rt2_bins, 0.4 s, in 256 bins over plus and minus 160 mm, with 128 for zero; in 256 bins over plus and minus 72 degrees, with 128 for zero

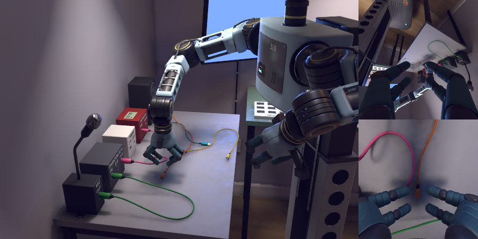R 434 -109 42, 0 0 -100, -92 39 0, 25, tips 19 -21 109, 19 21 109, -19 20 109, -19 -20 109. L 248 313 294, 11 -66 -74, 99 17 0, 31, tips 19 24 131, 19 -23 131, -19 -23 131, -19 24 131. Base. Camera 556 1006 717, -14 -90 -41, -99 17 -2

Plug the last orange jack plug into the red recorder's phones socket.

0 133 141 107 129 128 125 197 128 128 128 128 128 128 128 128 128 128 128 128 128 128 128 128 128 128 185 128 128 128 128 128 128 128 128 128 128 128 128 128 128 128
